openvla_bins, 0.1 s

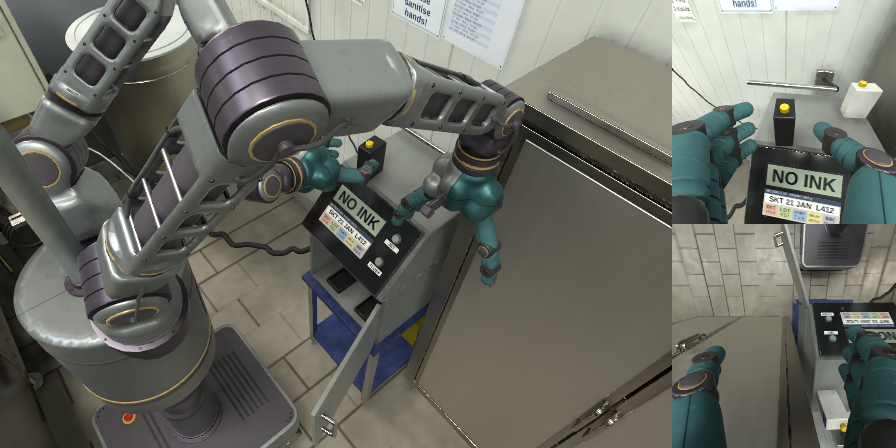R 247 37 1004, -3 64 77, -64 -60 48, 202, tips 0 -119 232, 37 116 235, 0 116 235, -37 116 235. L 44 -193 1250, 61 -31 73, 75 53 -41, 101, tips 0 66 232, 37 -63 235, 0 -63 235, -37 -63 235. Camera 2083, 3 -64 -77

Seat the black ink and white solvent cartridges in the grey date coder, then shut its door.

128 128 128 128 128 128 255 128 128 128 128 128 128 128 128 128 128 128 128 128 128 128 128 128 128 128 128 127 128 128 129 128 128 129 128 128 129 128
